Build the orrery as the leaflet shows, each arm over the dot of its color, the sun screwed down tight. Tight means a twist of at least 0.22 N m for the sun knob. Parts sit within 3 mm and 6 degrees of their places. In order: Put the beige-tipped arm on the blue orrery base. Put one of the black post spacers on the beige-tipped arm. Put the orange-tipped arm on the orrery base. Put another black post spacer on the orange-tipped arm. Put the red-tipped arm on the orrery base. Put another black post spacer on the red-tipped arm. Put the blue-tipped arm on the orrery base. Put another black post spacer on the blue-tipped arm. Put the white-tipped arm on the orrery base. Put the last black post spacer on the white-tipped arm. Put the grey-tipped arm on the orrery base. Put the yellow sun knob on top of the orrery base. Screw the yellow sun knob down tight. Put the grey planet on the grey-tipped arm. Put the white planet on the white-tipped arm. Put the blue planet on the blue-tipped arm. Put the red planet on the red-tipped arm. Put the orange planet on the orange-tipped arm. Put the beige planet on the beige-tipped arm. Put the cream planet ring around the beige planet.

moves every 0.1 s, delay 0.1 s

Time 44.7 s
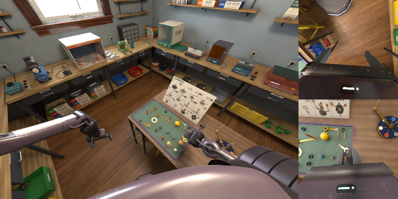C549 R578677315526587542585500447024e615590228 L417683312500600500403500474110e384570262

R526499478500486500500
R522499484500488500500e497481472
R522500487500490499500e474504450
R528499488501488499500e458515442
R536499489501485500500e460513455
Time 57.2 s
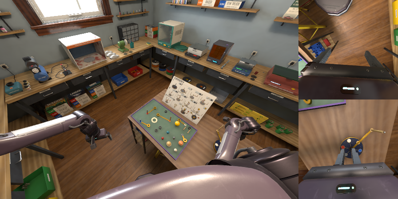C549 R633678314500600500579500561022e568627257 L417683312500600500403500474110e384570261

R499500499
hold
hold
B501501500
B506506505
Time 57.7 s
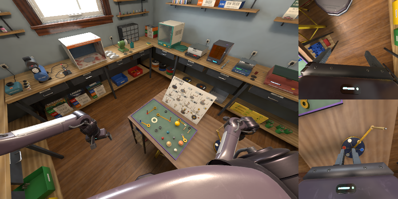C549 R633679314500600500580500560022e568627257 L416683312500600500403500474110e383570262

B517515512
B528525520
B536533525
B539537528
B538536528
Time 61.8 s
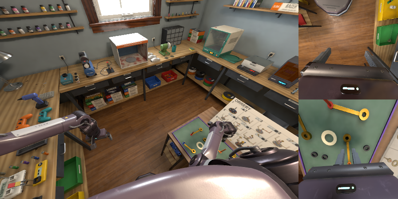C549 R621700319501600500572500569022e556627264 L417683312500600500403500474110e384570261

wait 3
R500510499
R500520498
R500523499
R500521500
R500516499500501500500
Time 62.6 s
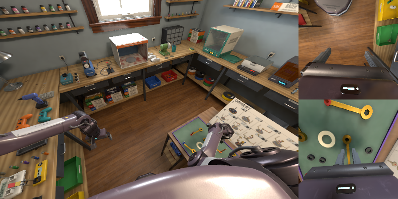C549 R622709318500600500572500569022e555626268 L417683312500600500403500474110e384570261

R500510499
R499504499
hold
R499500499
R500500499500500500478
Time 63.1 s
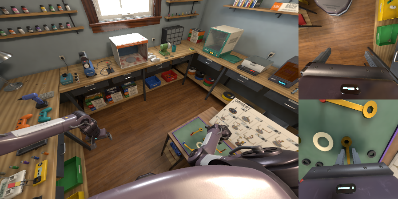C549 R621713319500600500573500568022e556626269 L417683312500600500403500474110e384570261

hold
hold
hold
hold
hold
R500499499
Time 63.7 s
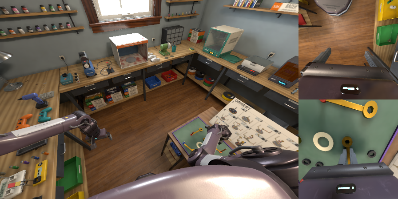C549 R621713318500600500573500568009e556626269 L417683312500600500403500474110e384570261

R500491499
R501480499500499500500
R502470499500494500500
R503463499500489500500
R503461499500486500500
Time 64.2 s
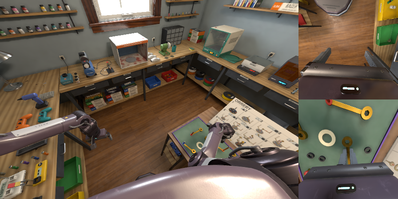C549 R622701318501600500567500575009e556627263 L417683312500600500403500474110e384570261

R503462499500485501500
R503463499500484501500
R503464499500484501500
R503466499500486500500
R503468499500488500500
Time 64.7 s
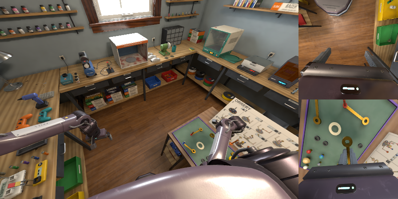C549 R624681318501600500542500591009e563628255 L417683312500600500403500474110e384570261

R502474499500492500500
R501482499500495500500
R500491499
hold
hold
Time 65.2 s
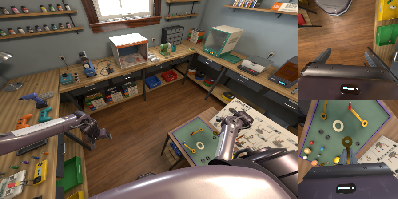C549 R624673318500600500534500594009e566627253 L417683312500600500403500474110e384570261

B499499499
B493495490
B482487473
B470478456
B462473445
B459471441
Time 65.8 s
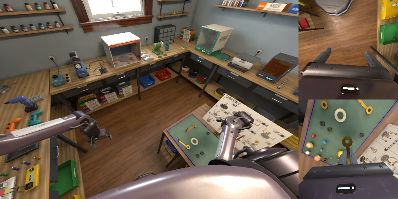C549 R626672317501600499534500594009e572627248 L418684311501600500403501474110e390569260

B462473444
B469478454
B481486470
B492494487
B494492488
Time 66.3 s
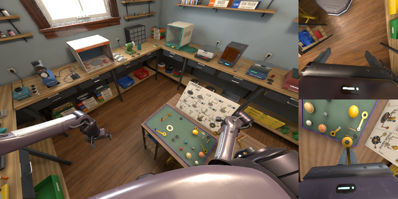C548 R622673320500600500534500594009e563628254 L414683313499600500403500474110e381570263

B487482473
R506501498 B478471455
B471464444
B469461440
B471463444
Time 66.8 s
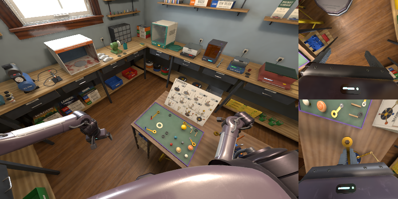C549 R625673317500600500534500594009e565627252 L417682311500600500403500475110e383570260

B477471456
B486483473
hold
hold
hold
